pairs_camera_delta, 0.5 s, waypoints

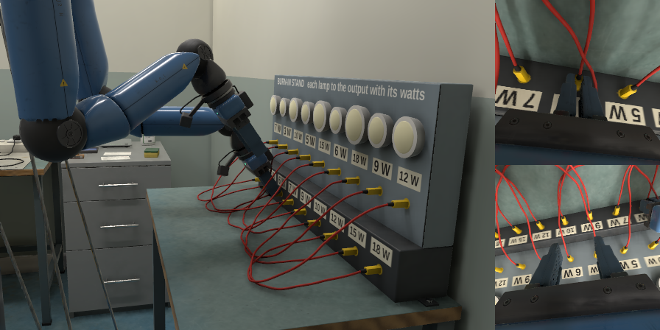R 16 -39 977, 54 77 32, -26 -21 94, 50. L 70 67 1230, 52 79 32, -27 -20 94, 11. Base. Camera 361, 3 -98 -20

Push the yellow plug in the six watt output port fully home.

R: position x=+3 y=+1 z=+1 rotation rx=-0.1 ry=+0.0 rz=+0.2 | L: position x=+1 y=+0 z=+1 grip=+10 | base forward=+1 left=+0 turn_left=+0.0
